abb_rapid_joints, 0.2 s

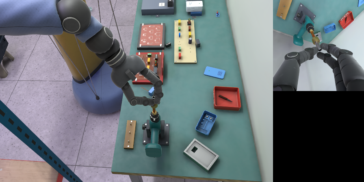R joints 106 67 -109 108 -54 -12 67, 855 -444 1060, 55 11 -83, 36 86 36, 0, tips 0 -12 176, 15 14 178, -15 5 175. Torso joints 736. Base. Camera 1122 -799 1712, -41 43 -80, 81 57 -10
MoveAbsJ [106.4,66.8,-108.8,108.2,-54.4,-12.0,66.7], vmax, fine, tool0;
g_MoveTo 0.0;
Set_thumb [0.0,-12.1,175.7];
Set_index [15.2,14.5,178.0];
Set_middle [-15.2,5.1,175.3];
Set_torso [736.4];
Set_base [0.0,0.0,0.0];

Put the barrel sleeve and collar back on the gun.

MoveAbsJ [105.3,67.2,-108.8,108.3,-52.9,-12.4,66.2], vmax, fine, tool0;
Set_thumb [0.0,-6.8,173.6];
Set_index [15.2,4.7,174.3];
Set_middle [-15.2,5.3,175.5];
